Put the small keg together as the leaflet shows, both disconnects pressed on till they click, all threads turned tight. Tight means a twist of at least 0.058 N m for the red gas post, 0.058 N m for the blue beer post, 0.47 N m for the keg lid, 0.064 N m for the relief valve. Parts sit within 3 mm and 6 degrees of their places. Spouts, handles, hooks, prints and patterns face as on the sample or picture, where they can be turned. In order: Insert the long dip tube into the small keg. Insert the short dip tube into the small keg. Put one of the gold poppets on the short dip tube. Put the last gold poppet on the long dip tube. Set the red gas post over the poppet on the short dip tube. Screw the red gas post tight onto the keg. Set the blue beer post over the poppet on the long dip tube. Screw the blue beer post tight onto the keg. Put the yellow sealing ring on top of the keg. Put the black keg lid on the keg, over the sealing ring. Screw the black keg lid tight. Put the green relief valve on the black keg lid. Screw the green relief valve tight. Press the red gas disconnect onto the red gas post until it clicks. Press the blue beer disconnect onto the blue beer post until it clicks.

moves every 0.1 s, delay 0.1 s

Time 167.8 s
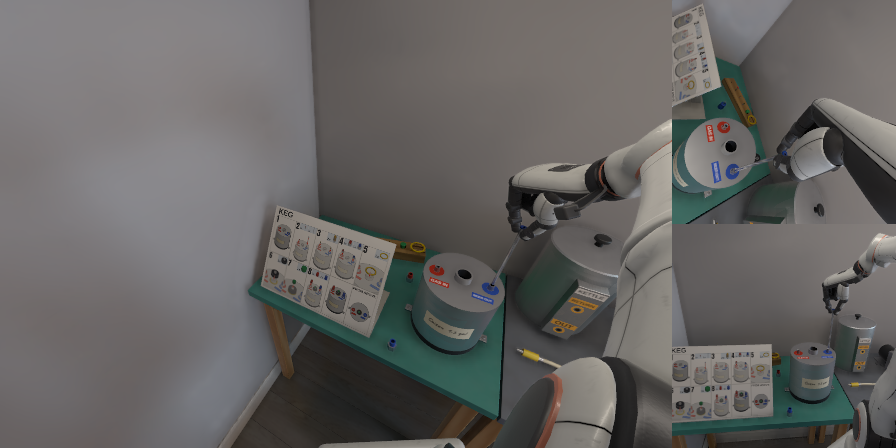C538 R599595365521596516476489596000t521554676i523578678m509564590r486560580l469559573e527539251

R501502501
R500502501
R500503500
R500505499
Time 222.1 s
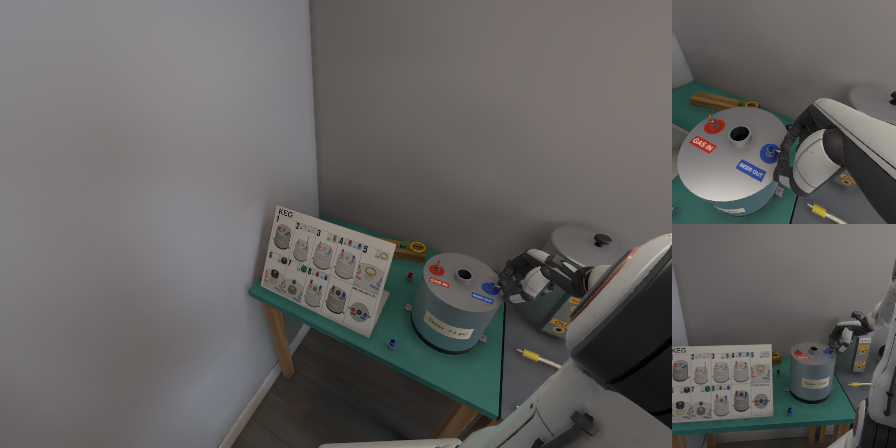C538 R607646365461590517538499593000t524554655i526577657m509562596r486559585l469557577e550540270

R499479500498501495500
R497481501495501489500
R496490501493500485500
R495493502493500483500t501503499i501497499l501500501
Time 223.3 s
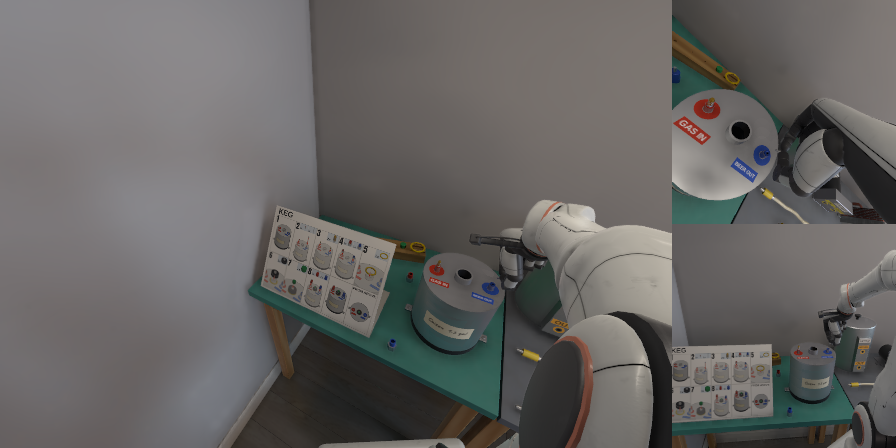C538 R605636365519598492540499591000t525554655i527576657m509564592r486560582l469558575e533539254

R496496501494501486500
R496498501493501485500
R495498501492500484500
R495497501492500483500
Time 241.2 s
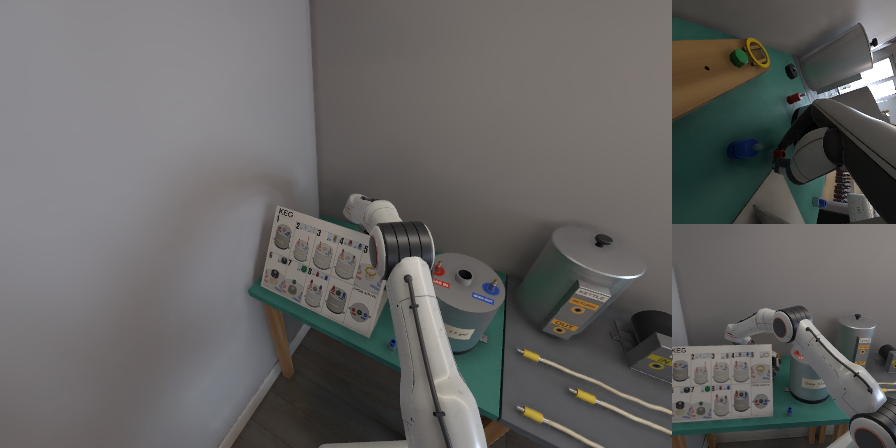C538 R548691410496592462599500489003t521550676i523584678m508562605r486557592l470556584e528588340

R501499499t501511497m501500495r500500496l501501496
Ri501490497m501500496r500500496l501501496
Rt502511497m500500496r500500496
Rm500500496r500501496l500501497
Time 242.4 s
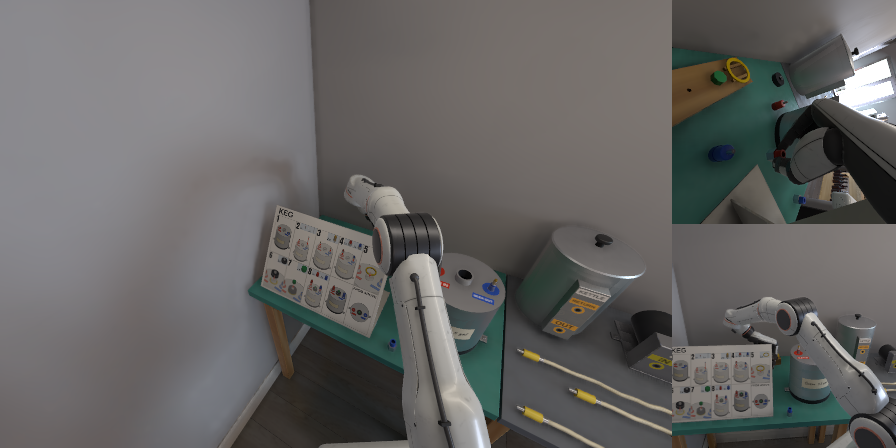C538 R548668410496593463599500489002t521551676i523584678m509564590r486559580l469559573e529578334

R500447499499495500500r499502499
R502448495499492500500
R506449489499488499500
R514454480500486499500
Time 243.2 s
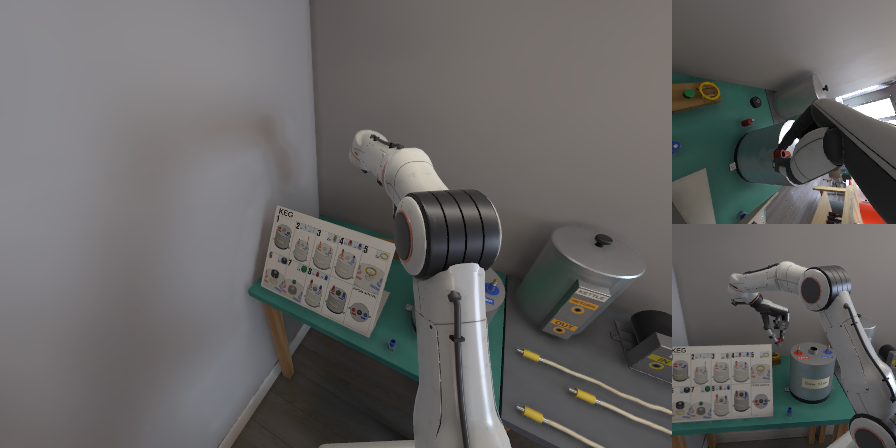C538 R559630396509593463598499522003t521551676i523584678m509564589r485561579l469560572e533550304

R526480464500487499500
R520490472500490499500
R512505483500495499500
R505512493499498500500
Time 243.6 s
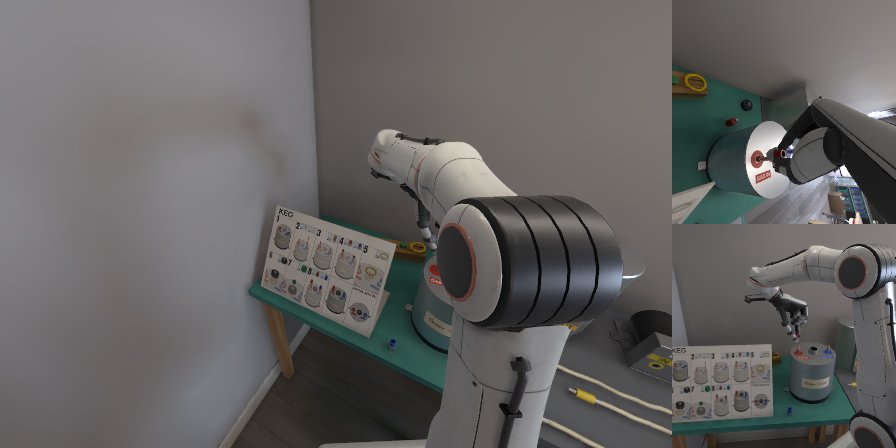C538 R569624383516593466592498538003t521551676i523584678m509564589r485561579l469560572e535542287

R502507498
R501501499500500499500
hold
hold
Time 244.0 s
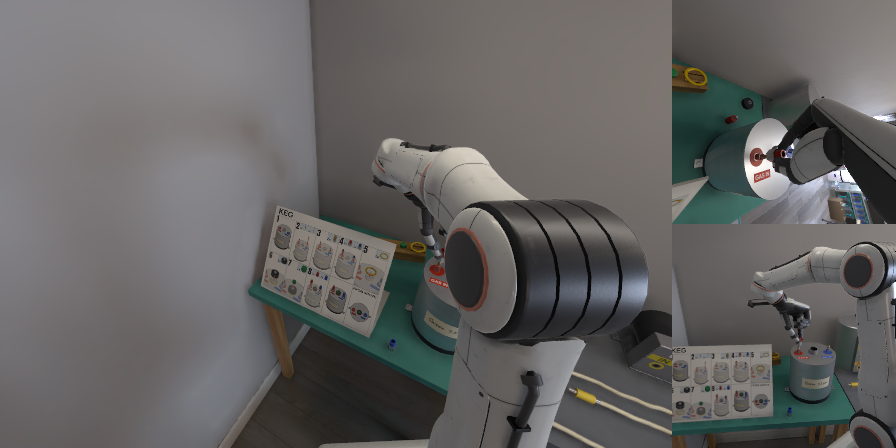C538 R570627382517592465592498539003t521551676i523584678m509564589r485561579l469560572e535542287

hold
hold
R500499499
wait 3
R500501499
R500503499
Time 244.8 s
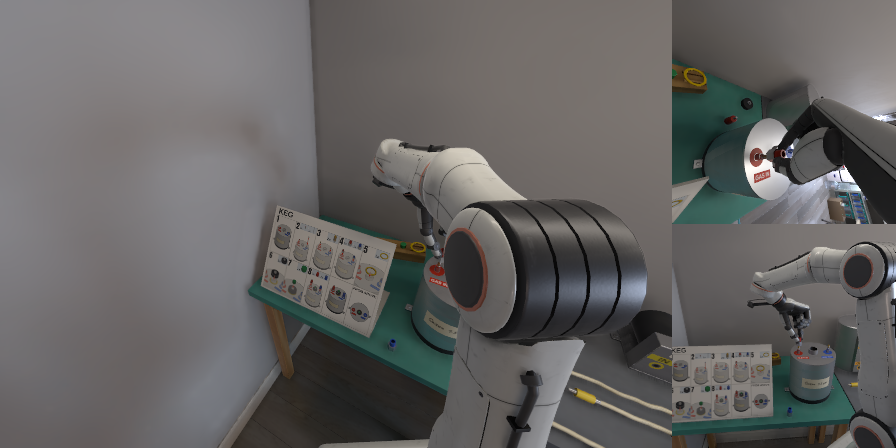C538 R570627382517592466592498539003t521551676i523584678m509564589r485561579l469560572e535542287

R500504499
R500505499
R500505499
R500505499
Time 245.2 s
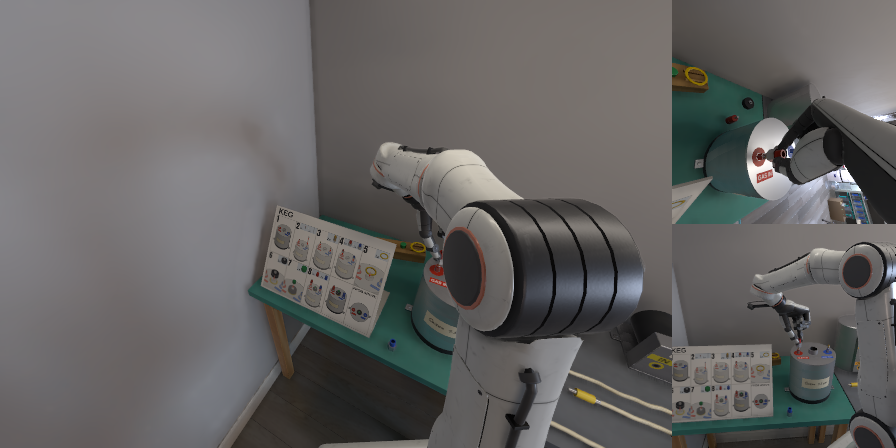C538 R570630382517592465592498539003t521551676i523584678m509564589r485561579l469560572e535542288

R500505499
R500505498
R501505499
R501504499
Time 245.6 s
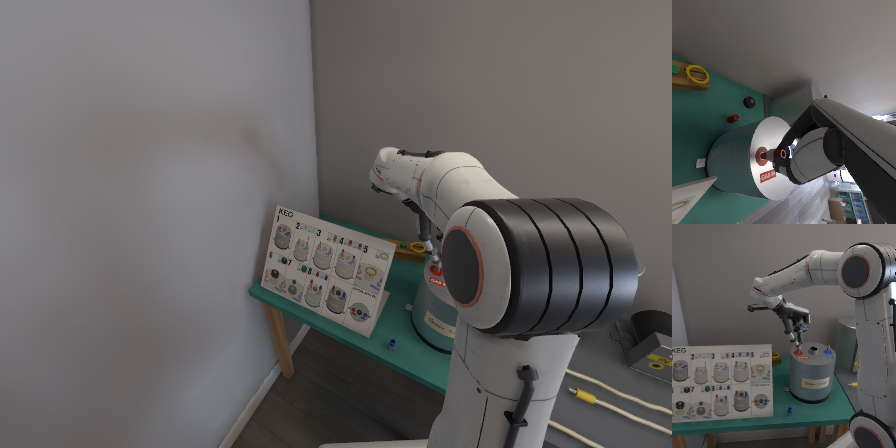C538 R570632382517592465592498539003t521551676i523584678m509564589r485561579l469560572e535543288

R500505499
R500505499
R500505499
R500504499
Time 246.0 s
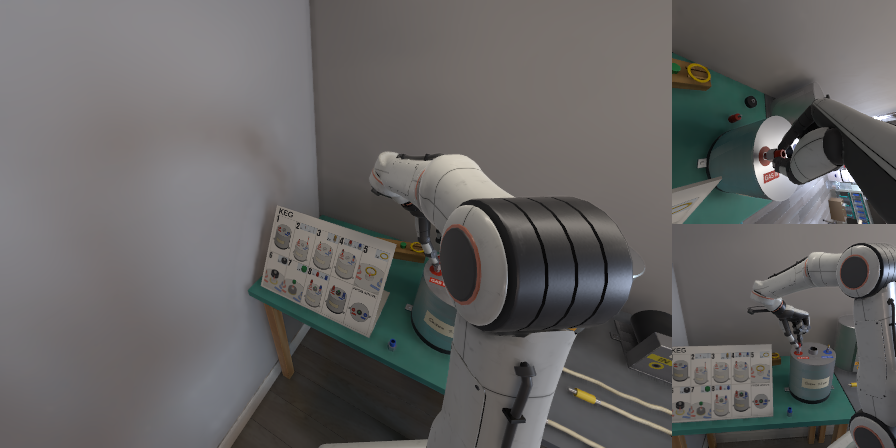C538 R569635382517592465592498539003t521551676i523584678m509564589r485561579l469560572e535543289

R500504499
R500504499
hold
R500499499
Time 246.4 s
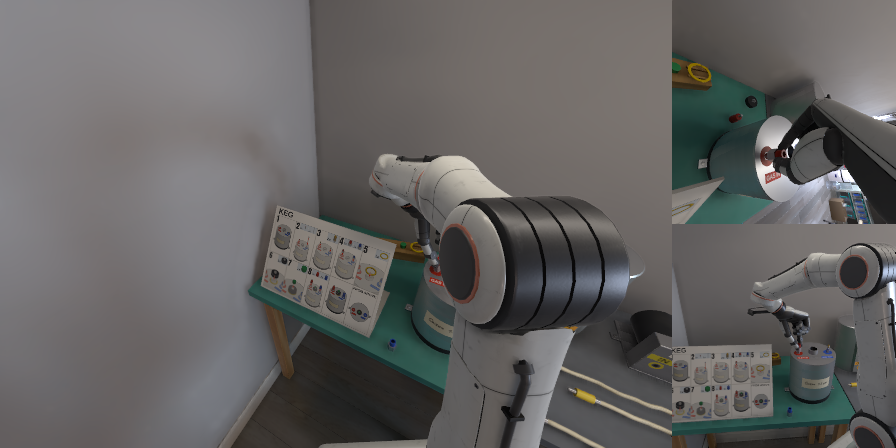C538 R570636383517592466592498539003t520551676i523584678m509564589r485561579l469560572e535543290

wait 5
Rt501510497i501490497
Rt500504499i500496499
Rt500499500i500501500
hold
Rt500498500i500502500
Rt501498500i500502500
Rt501496500i500504500
R501500499t501490500i499511500m500497505r501497504l501497504
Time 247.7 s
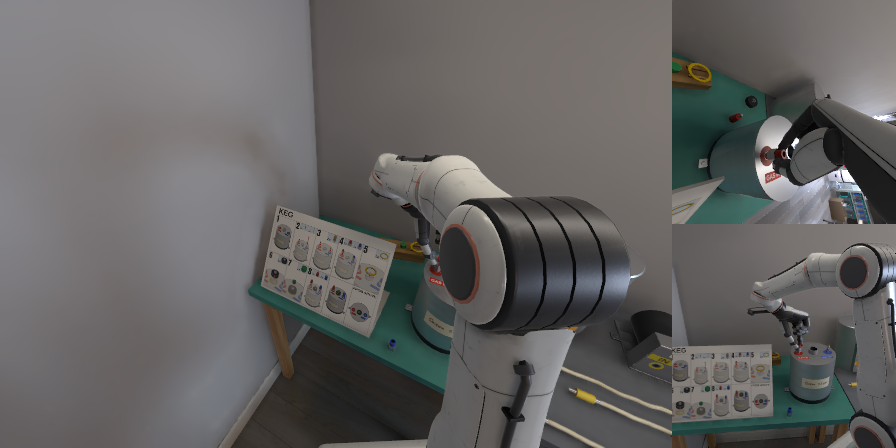C538 R569635382517592466592498539006t520548676i522587678m509564589r485561579l469560572e535543289

Rt500488500i499511500m500499505r501495506l500498504
Ri499507500m500500508r500499507l500499506
Rm500500505r500499505l501499503
Rm500500503l502497505
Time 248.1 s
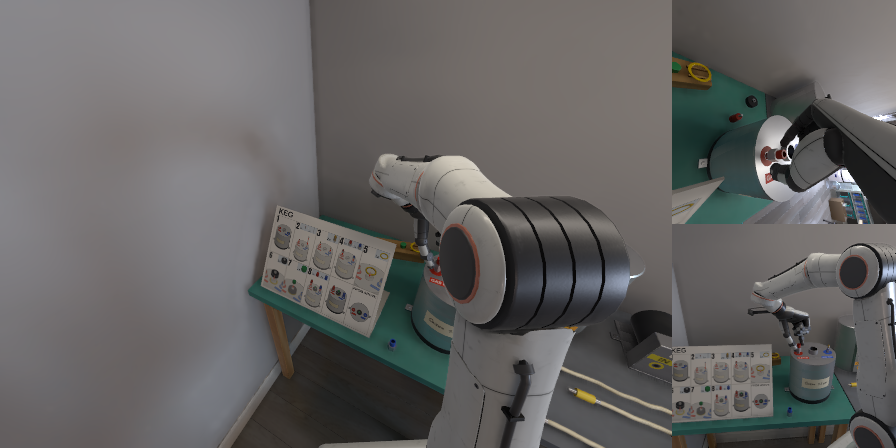C538 R570636382517592465592498539023t521537676i522598678m509563595r486557585l469558577e535543289

R500499499m500498506r500500503l501498505
R498498497505501503500m499499507r500500503l501499505
R496497493512501506500m499499505r500500503
R496496491516500507500m500501503r500500503
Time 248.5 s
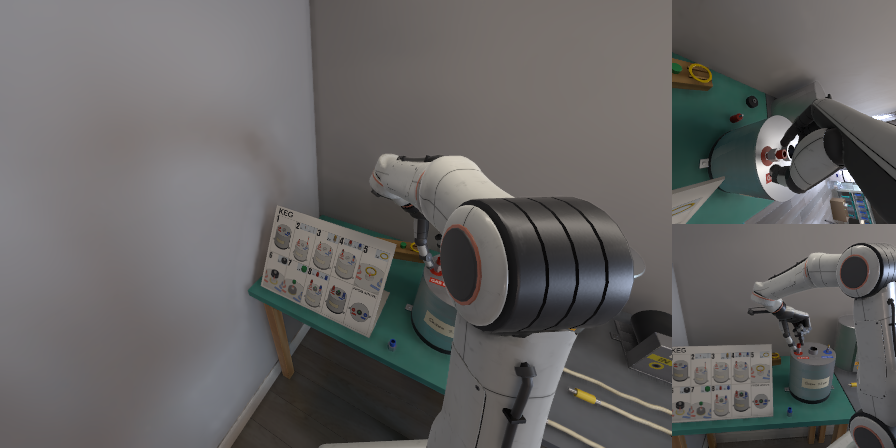C538 R569636382514594470592499538023t521535676i522598678m509561603r486557591l470555584e536541283

R496496491516500508500r500500503
R495496492516500508500
R495496491516500508500
R498498486511500505500i500498500
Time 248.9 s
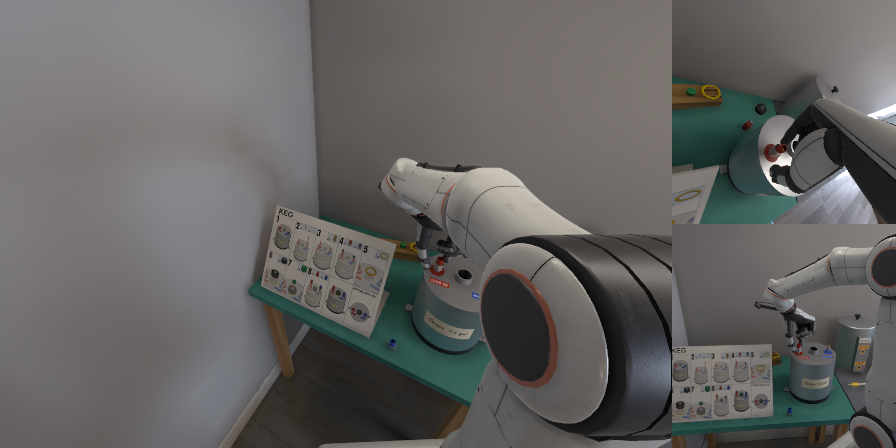C538 R566635380503600494592500538025t521535676i521601678m509562605r486557594l470555584e536538266

R502499480505500502500i500495499
R516499492i500493499
R532499513i500494499
R528501523i500499500
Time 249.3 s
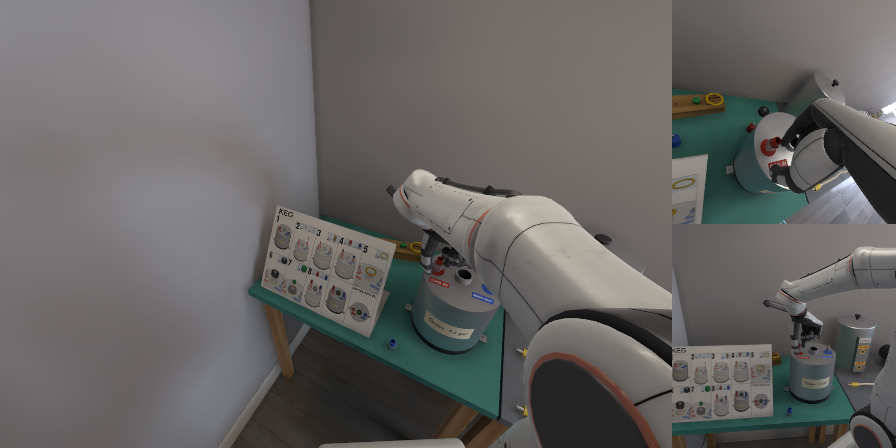C538 R570634377499600502592500539024t521535676i521597678m509562605r486557594l470555584e537538263

R510501520i500501500
R497499517
R494499520t504504500
R484499509
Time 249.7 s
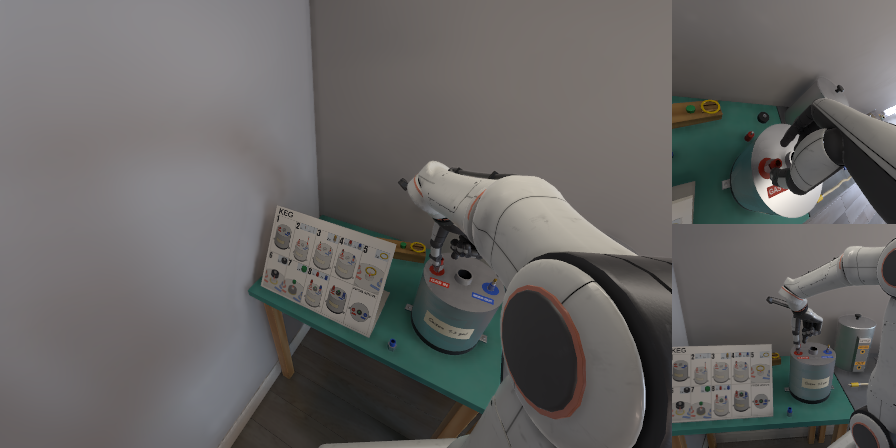C538 R574634386499600501592501538029t518530677i522597678m509562605r486557594l470555584e538539271

R468500487t503506500
R472499477t501501500
R491499479t499500500
R504500481t499499500
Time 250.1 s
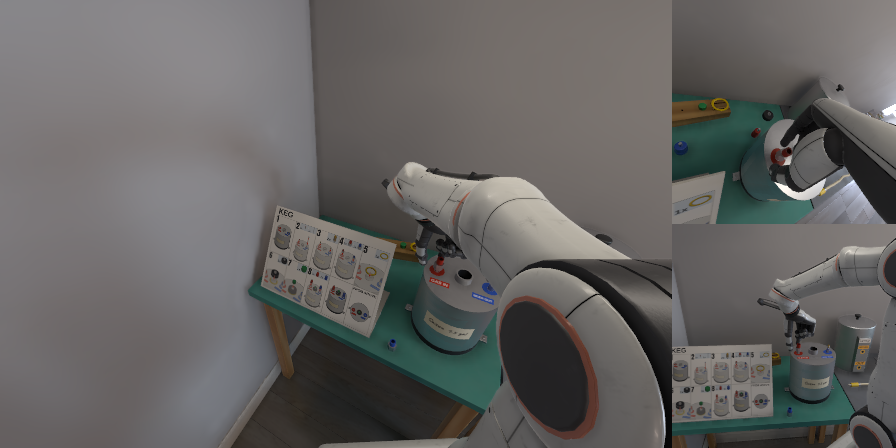C538 R565634382500600502592499539024t522536677i522601678m509562605r486557594l470555584e537538265

R506500477i499494499
R516500490i500492499
R532500512
R529501522i500499500
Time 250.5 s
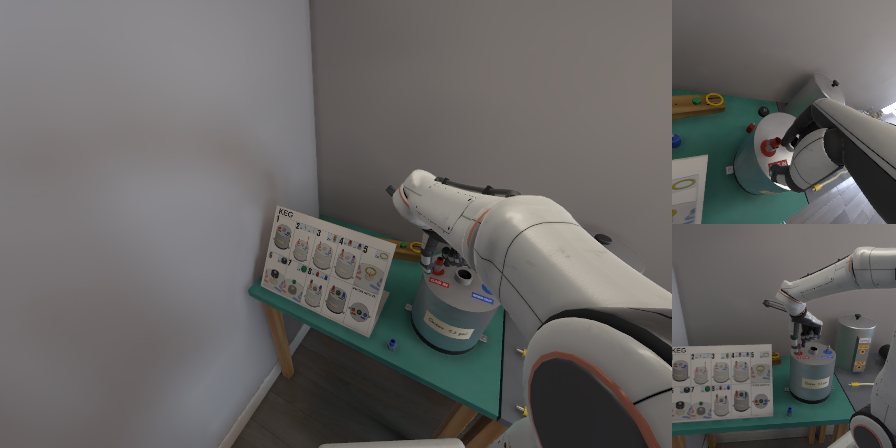C538 R570634377499600502592500539023t521535677i521597678m509562605r486557594l470555584e537538263

R510500520i500501500
R496499518
R494499521
R484499509t504506499
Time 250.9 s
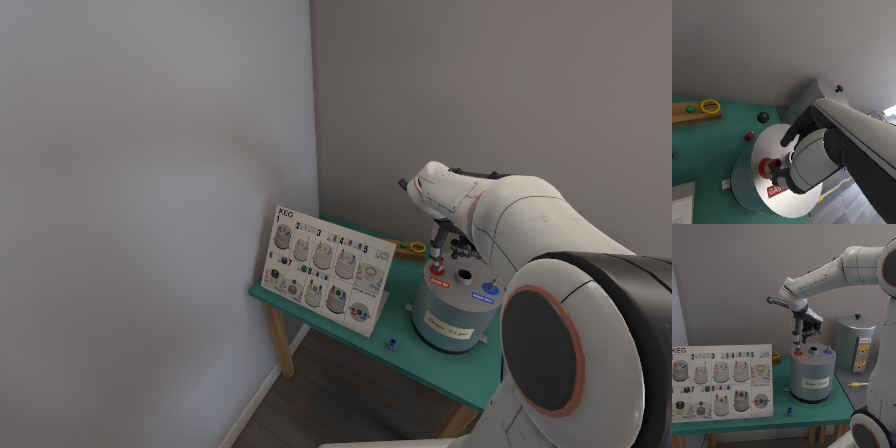C538 R574635386499600501592501538029t519530677i522597678m509562605r486557594l470555584e538539272

R468500487t503506499
R472499476t501501500
R491499479t499500500
R504500481t499499500
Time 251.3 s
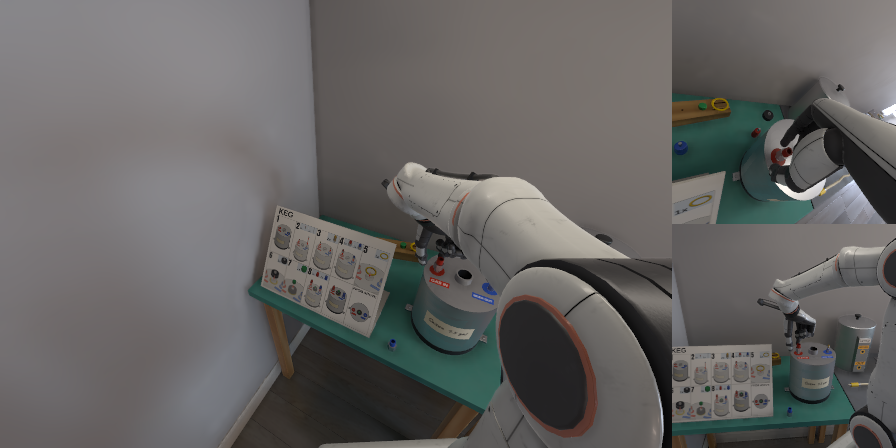C538 R565634382500600502592499539025t522536676i522601678m509562605r486557594l470555584e537538265

R506500477i499494499
R516499490i500492499
R532500512
R529501522i500499500
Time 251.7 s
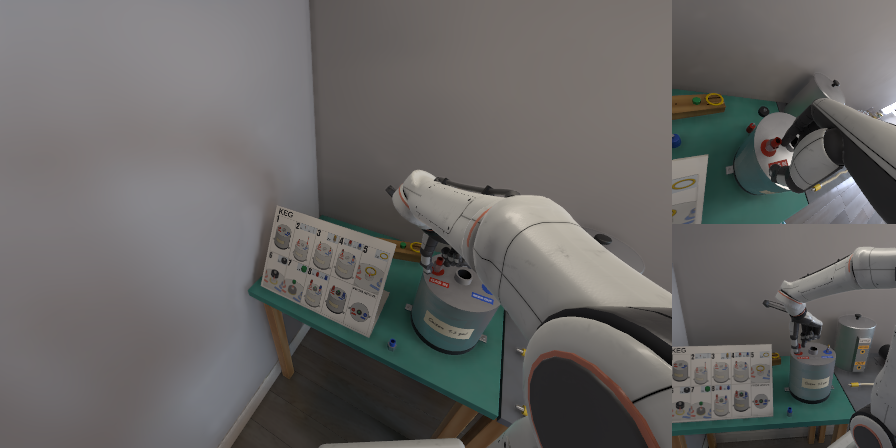C538 R568634376500600502592500539023t522535676i521598678m509562605r486557594l470555584e537538260

R510500519i500501500
R496499518
R494499521t503504500
R484499508t504507500
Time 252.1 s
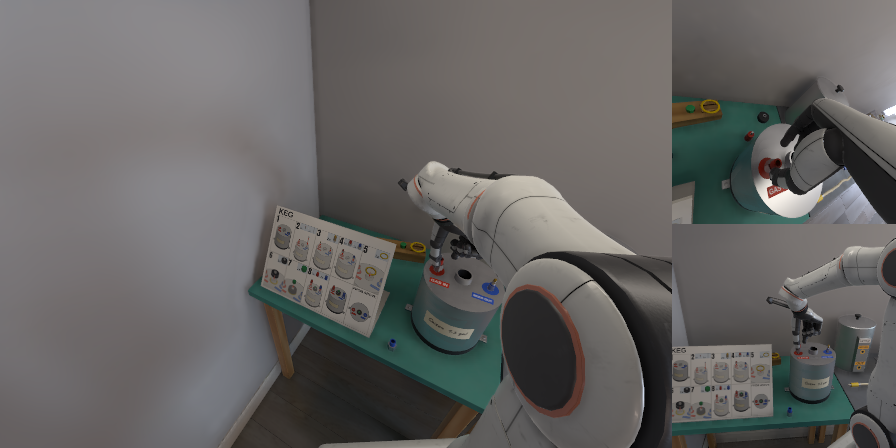C538 R574635386499600501592501539029t520530677i522597678m509562605r486557594l470555584e538539272

R468500486t502506500
R472499476t500501500
R491499479t499499500
R504500481
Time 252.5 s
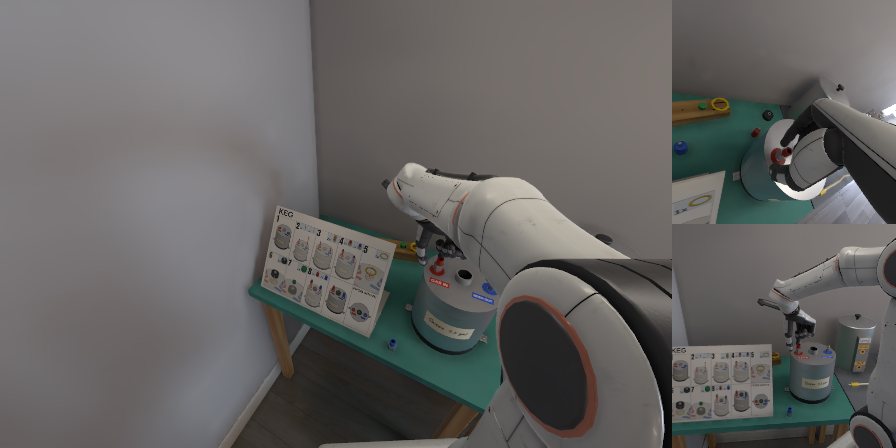C538 R565635382500600502592499539024t522537677i522601678m509562605r486557594l470555584e537538265

R506500477i499494500
R516500490i500492500
R532500512
R529501522i500499500
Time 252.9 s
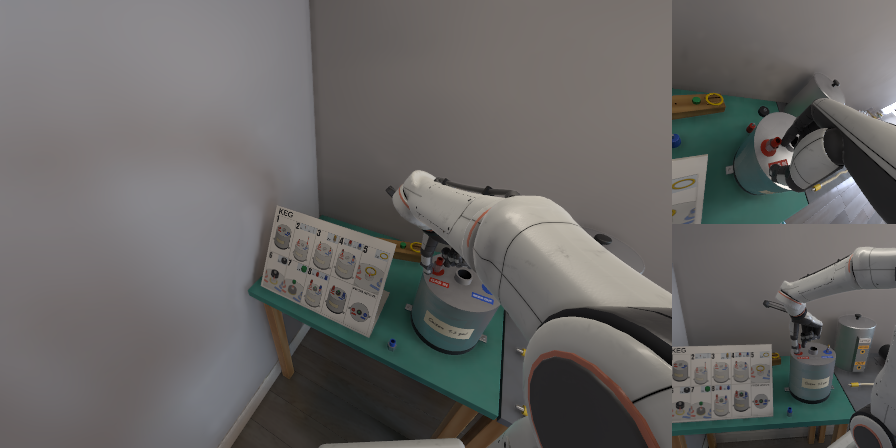C538 R570635377500600502592500539023t521536677i521597678m509562605r486557594l470555584e537538263

R510500520i500501500
R496499518
R494499521
R484499509t505506499
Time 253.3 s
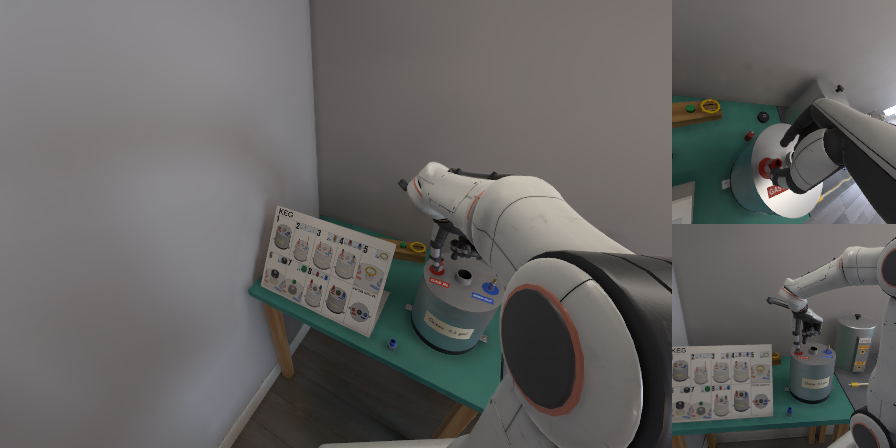C538 R574635384499600501592501538029t518530677i522597679m509562605r486557594l470555584e537539269

R468499487t503506499
R472498476t501501500
R491499479t499500500
R502500488t499499500i500499499
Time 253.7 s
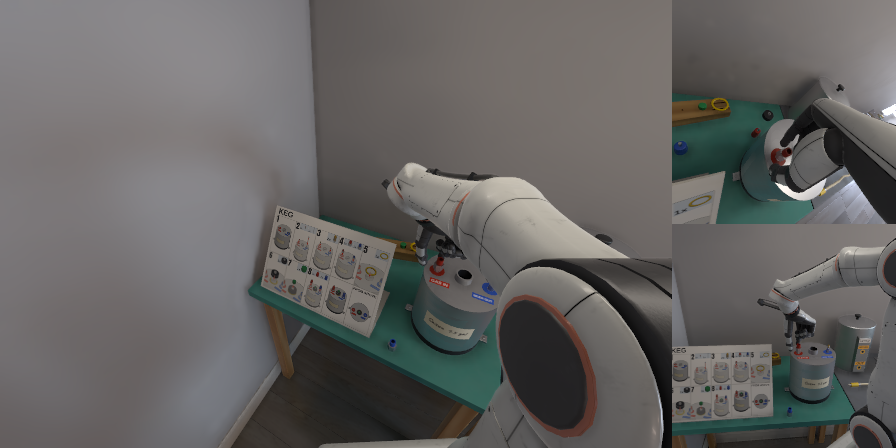C538 R565635382500600501592499538023t522536676i522598679m509562605r486557594l470555584e537538266

R502501493
Ri500493498
Ri500492498
Ri500491498
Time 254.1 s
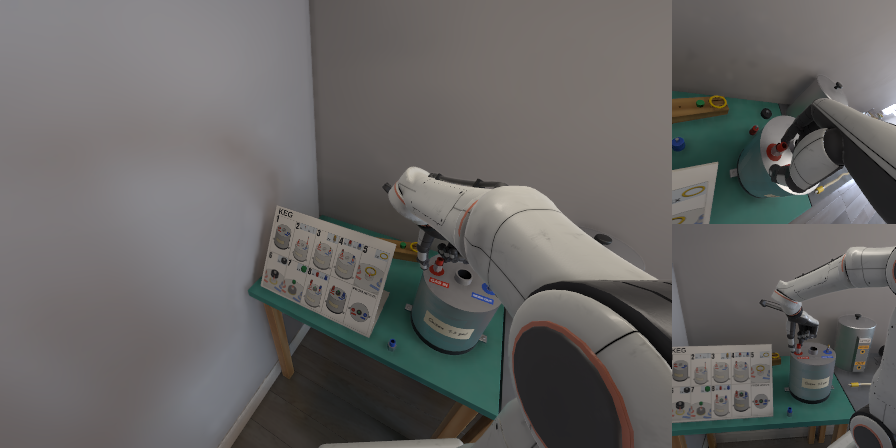C538 R565635380500600501592500539026t522535676i521603678m509562605r486557594l470555584e536538263

R501500491i500490499
R503499482i501489499
R515499491i501489499
R531499512i501492499
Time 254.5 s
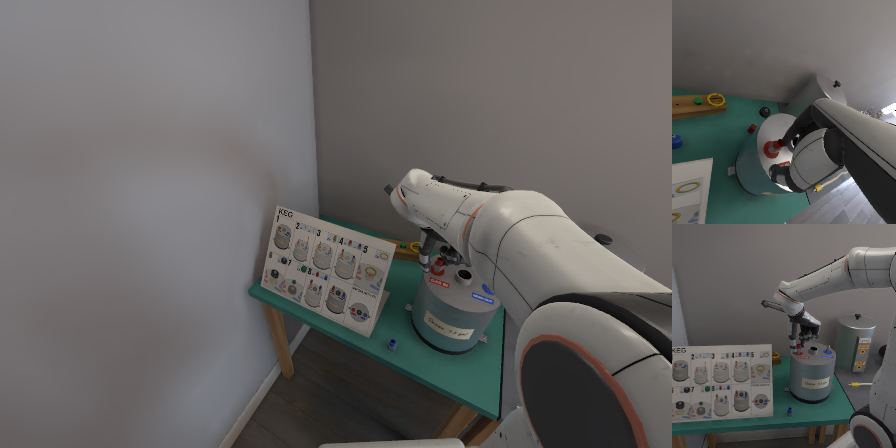C538 R566635376500600501592500538024t522535676i521598678m509562605r486557594l470555584e536538260

R528501522i500502500
R510500519i500505501
R496499518i499506501
R494499521
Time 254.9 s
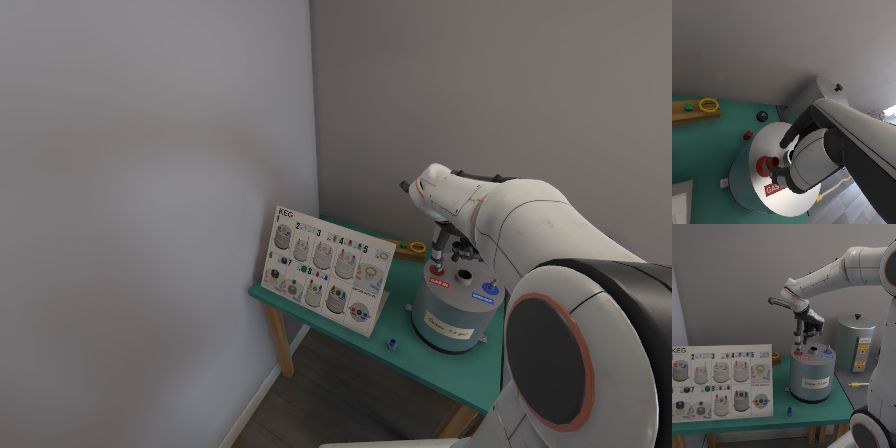C538 R575635383499600500592501538027t518531677i522595678m509562605r486557594l470555584e537539269

R484500509t504506500
R468500487t502506500
R472498476t500501500
R491498479
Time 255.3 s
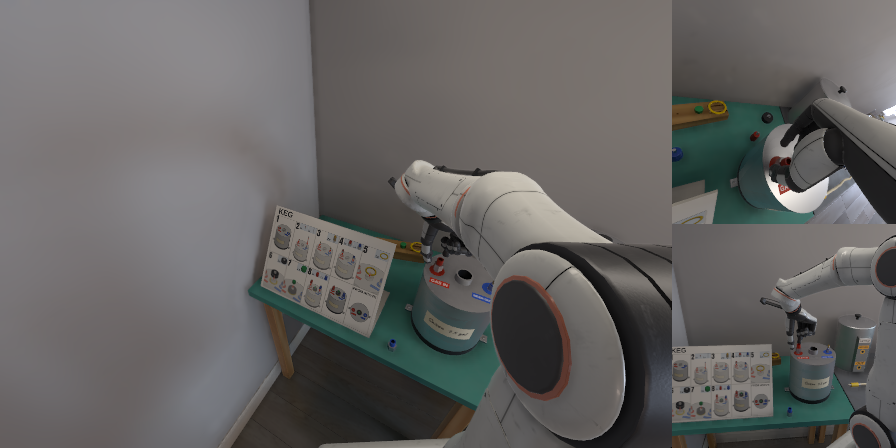C538 R565635383500600501592500538023t522536677i521597678m509562605r486557594l470555584e537538266

R503500488
R503501493i500494499
Ri500493499
R499500498i501492499
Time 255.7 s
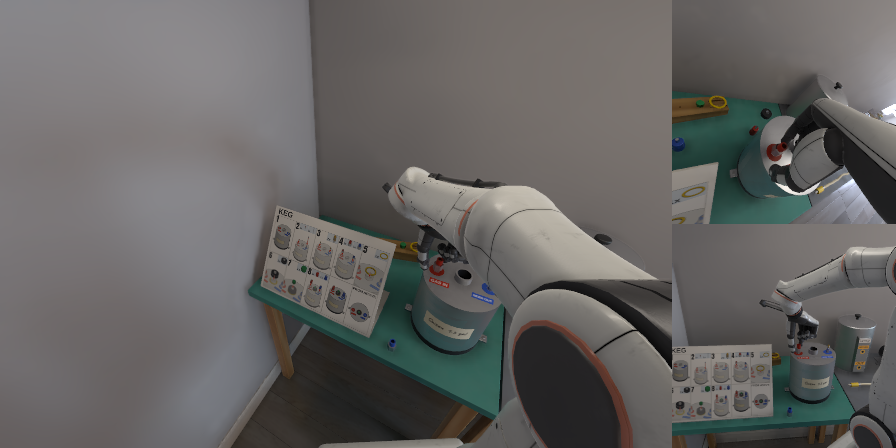C538 R565635380500600502592500539026t522536677i521603679m509562605r486557594l470555584e536538263

Ri501491498
R500500491i501490498
R503500482i501489498
R515500491i501488498
